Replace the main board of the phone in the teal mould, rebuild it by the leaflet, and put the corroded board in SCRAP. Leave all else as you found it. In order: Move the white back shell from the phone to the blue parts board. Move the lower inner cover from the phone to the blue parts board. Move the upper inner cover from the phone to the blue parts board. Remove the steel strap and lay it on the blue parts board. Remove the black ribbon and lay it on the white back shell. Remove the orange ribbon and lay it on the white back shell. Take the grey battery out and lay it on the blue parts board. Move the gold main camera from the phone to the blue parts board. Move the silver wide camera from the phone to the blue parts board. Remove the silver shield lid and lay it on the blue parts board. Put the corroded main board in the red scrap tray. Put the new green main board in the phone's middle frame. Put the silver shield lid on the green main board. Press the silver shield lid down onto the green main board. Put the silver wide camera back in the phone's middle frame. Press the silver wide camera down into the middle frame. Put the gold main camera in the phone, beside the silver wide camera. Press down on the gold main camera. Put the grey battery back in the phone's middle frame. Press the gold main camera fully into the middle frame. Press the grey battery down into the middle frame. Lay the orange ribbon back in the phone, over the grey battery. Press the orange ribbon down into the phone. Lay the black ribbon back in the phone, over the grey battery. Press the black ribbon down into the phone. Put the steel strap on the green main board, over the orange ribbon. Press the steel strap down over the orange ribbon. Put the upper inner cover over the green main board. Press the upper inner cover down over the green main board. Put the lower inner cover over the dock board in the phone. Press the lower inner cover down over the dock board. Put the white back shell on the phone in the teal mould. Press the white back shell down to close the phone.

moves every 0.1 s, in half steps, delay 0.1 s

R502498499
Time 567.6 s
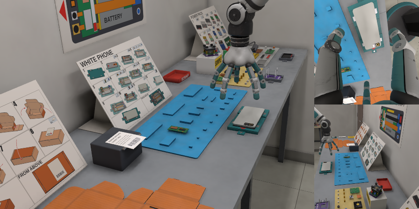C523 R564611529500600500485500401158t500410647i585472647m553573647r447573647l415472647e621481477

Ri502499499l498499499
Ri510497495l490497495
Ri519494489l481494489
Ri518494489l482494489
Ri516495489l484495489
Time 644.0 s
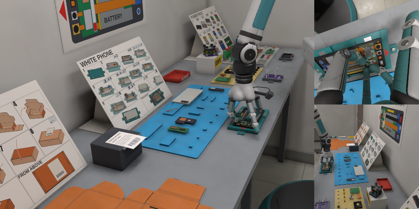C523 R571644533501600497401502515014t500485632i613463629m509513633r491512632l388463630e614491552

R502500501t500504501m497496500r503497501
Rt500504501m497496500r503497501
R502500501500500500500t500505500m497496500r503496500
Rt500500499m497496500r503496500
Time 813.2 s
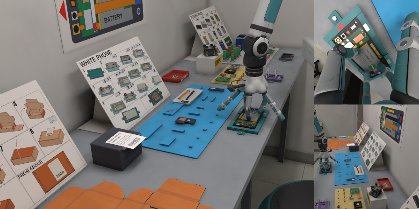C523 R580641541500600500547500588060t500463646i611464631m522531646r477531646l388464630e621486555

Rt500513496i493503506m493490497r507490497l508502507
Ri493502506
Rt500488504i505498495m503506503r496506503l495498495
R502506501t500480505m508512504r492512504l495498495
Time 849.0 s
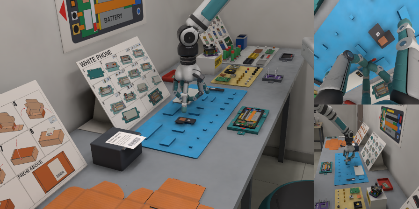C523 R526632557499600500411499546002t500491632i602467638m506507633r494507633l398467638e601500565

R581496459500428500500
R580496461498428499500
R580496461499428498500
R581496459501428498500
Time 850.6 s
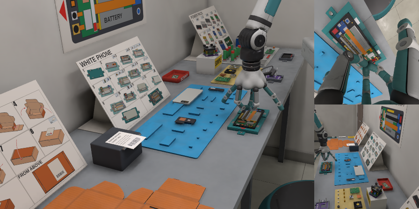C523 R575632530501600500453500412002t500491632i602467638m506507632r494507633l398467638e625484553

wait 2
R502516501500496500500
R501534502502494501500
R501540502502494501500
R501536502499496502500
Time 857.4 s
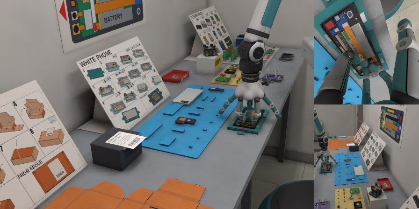C523 R575642531501600499469499405002t500492633i602467638m507508633r494507633l398467638e618489550

R503466503
R503456503
R502462501
R502482501
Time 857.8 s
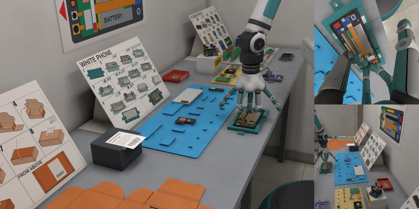C523 R575634531500600499469499405002t500492633i602467638m507508633r494507633l398467638e623485553

hold
hold
hold
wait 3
R502514501502506501500
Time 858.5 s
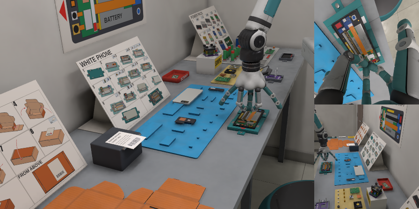C523 R575633531501600499470499405002t500492633i602467638m507508633r494507633l398467638e625484553

R502532501501512502500
R500538500501510502500
R502534501499506502500
R502526501499504502500
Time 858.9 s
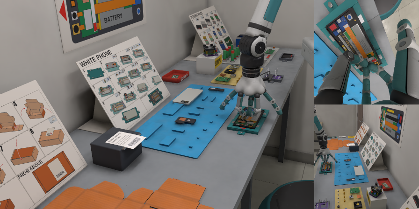C523 R575639530500600500464500407002t500492633i602467638m507508633r494507633l398467638e621487551

R503516503
R503510503
R501504502
hold
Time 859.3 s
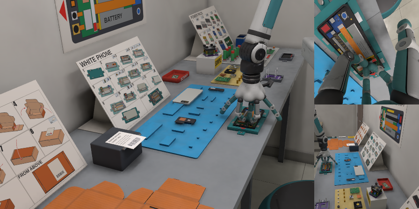C523 R575643530499600500462500407002t500492633i602467638m507508633r494507633l398467638e617490549

R502500501
hold
hold
Rm497498498
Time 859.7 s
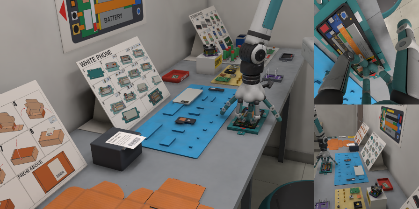C523 R575644530499600500462500407002t500492633i602467638m507508633r494507633l398467638e617490549

Rt500500499i503499498m498499499r501500499l498499498
Rt500496499i507498494m500502499r499503499l493498494
Rt500494500i510497492m502504500r497505500l490497492
Rt500493501i508497493m502504500r498505500l492498494
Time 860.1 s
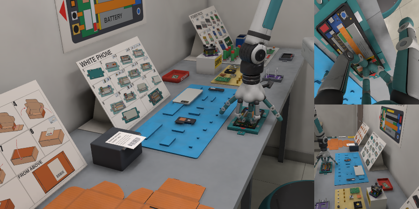C523 R575644530499600500462500407005t500490632i606466635m507508632r493507633l395466635e617490549

Rt500496501l495498496
Rl498499498
Ri502499498
Ri503499497
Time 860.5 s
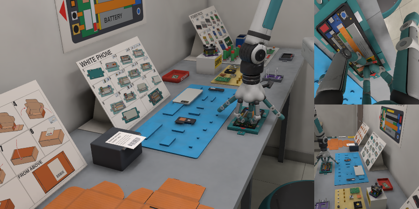C523 R575644530499600500462500407013t500485633i611464631m509512633r492512633l388463630e617490549

hold
R501496502i501500499
R501492502i501500499
R501490502
hold
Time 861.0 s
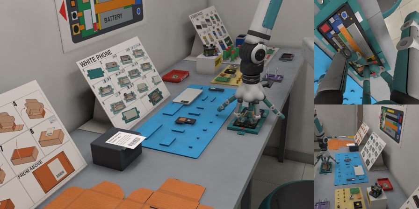C523 R575643530499600500462500407014t500485633i611464631m509512633r492512633l387463629e617489550

R504496501
hold
hold
hold
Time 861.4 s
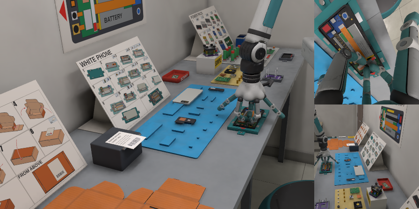C523 R575642530499600500462500407014t500485633i611464631m509512633r492512633l387463629e618489550

R501480502
R502460501
R504452501501500498500
R504456501
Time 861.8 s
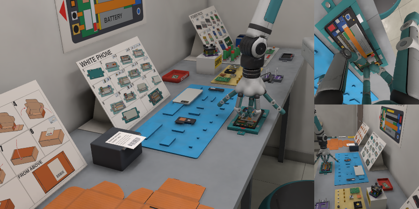C523 R575637530499600500462500407014t500485633i611464631m509512633r492512633l387463629e621487551

R499474502
hold
R502498501
hold
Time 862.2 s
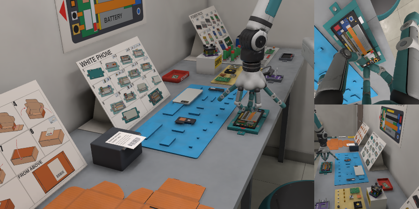C523 R575633531500600500462500407014t500485633i611464631m509512633r492512633l387463629e625484553

hold
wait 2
R501514502498498499500
R501532502498496499500
R499538502
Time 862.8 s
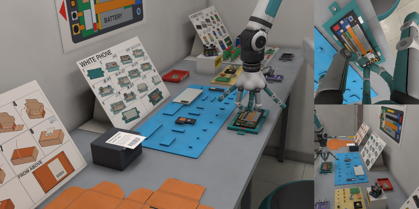C523 R575634530500600500463500407014t500485633i611464631m509512633r492512633l387463629e624485553

R499536502498498501500
R501528502
R503518503
R504510501
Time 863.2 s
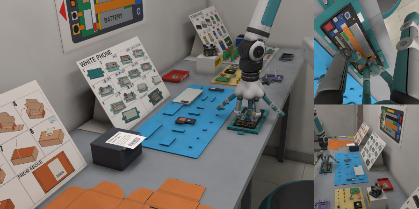C523 R575642531500600499465499407014t500485633i611464631m509512633r492512633l387463629e618489550

R502506501
R502504501
hold
hold
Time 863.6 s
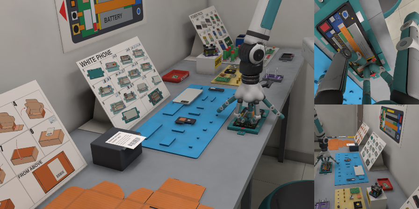C523 R575644531500600499464499407014t500485633i611464631m509512633r492512633l387463629e617490550

Rt500502500m499499500r501498500
Rt500505500m497496500r503496500
Rt500505500r503496500
Rt500505500m497496500r503496500
Rt500505500m496496499r504495500
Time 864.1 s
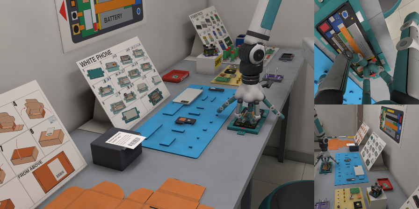C523 R575644531500600499464499407006t500489633i611464631m507509633r493509633l387463629e617490550

Rt500505500m498499499r501500499
Rt500501498i501500499m498498497r502498497l501500501
Rt500502497i499500501m498498497l504502504
Rt500502497i498501502m497497497r503496497l505502505
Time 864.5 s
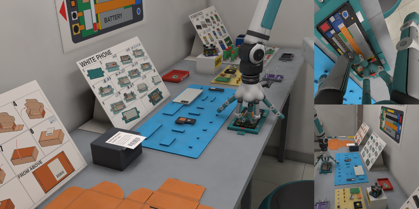C523 R575644531500600499464499407003t500492633i611464631m507508633r493508633l388463629e617490550

R502496501t500502499i497501502m497497499l506502505
Rl505501504
R501496502i498500501
R501494502i495501503l504501503
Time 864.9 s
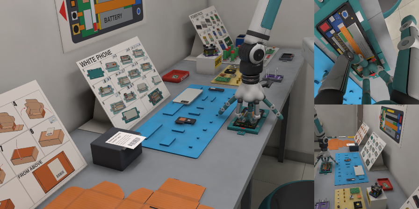C523 R575644530500600499464499407002t500491633i607465634m506507633r493507633l394465635e617490550

Ri495502504
R503494503
R501490502
R502484501l501501501
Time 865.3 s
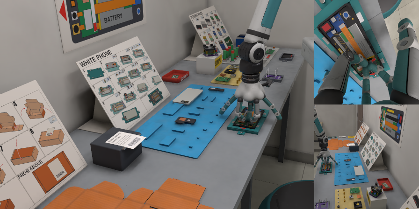C523 R575643531500600499464499407002t500492633i603467637m506507633r493507634l397466637e617489550

R502476501
R504470501
R502462501
R502458501l500500499
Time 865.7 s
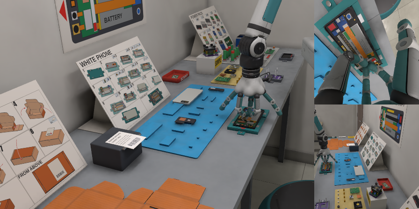C523 R575637531500600499464499407002t500492633i602467638m506507633r493507634l398467638e621487552

R501470502
Rl501500500
hold
hold
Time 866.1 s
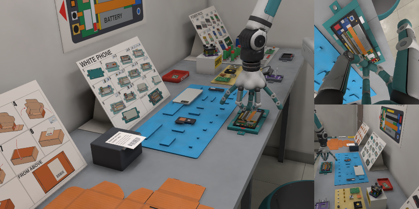C523 R575633531500600499464499407002t500492633i602467638m506507633r493507634l399467638e625484553

hold
Rl499500500
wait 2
R502516501502508501500
R502532499501514502500
R501538498501514502500
